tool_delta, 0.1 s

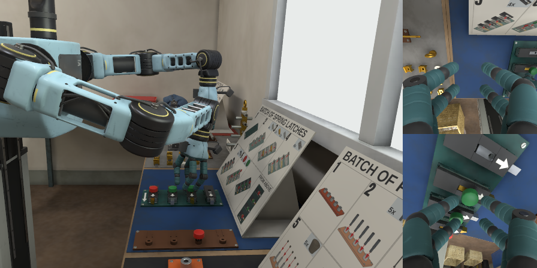R -27 360 870, -20 97 -13, 54 0 -84, 29, tips 19 -22 131, 19 23 131, -19 22 131, -19 -22 131. L 26 229 1093, 0 100 -1, 10 -1 -99, 30, tips 19 23 131, 19 -23 131, -19 -23 131, -19 23 131. Base. Camera 419, 1 24 97, 100 -4 0

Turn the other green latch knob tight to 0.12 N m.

R503511499482499426499t500499500i500500500m500500500r500500500 L500500500500500500501t500501500i500500500m500500500r500500500 B500500500
